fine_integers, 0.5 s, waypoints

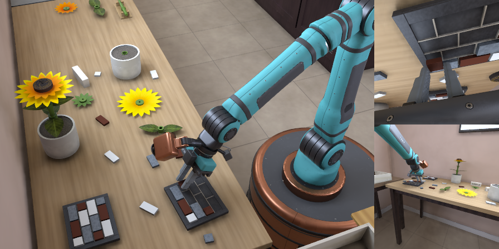R 704 -57 45, 53 -9 -84, 17 99 0, 24. Camera 1146 567 1017, -43 -58 -69, -80 59 0
70444,-5678,4504,2165,25681,-692,2405

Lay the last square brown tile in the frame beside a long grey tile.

70605,-5804,3104,2135,25704,-635,2206
